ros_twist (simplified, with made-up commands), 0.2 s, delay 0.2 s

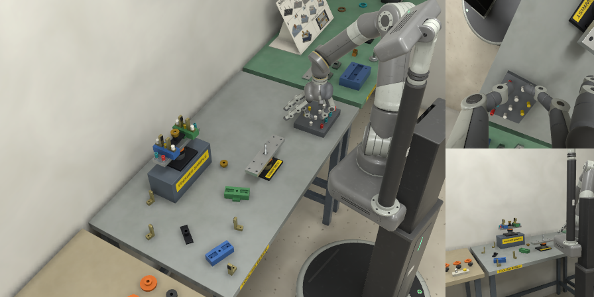R 428 -154 126, 0 1 -100, 79 62 1, 17, tips 0 -23 175, 30 123 159, 0 18 177, -30 123 158. Base. Camera -455 1213 1494, 53 -49 -69, -72 -69 -6

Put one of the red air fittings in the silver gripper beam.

twist: {linear: {x: -0.010, y: -0.044, z: -0.052}, angular: {x: -0.01, y: 0.00, z: 0.05}}
gripper: {position: 0.022}
thumb: {thumb_x: 0.000, thumb_y: 0.000, thumb_z: 0.000}
index: {index_x: 0.000, index_y: 0.005, index_z: -0.005}
middle: {middle_x: 0.000, middle_y: 0.000, middle_z: 0.000}
ring: {ring_x: 0.000, ring_y: 0.000, ring_z: 0.000}
cmd_vel: {linear: {x: 0.000, y: 0.000}, angular: {z: 0.00}}
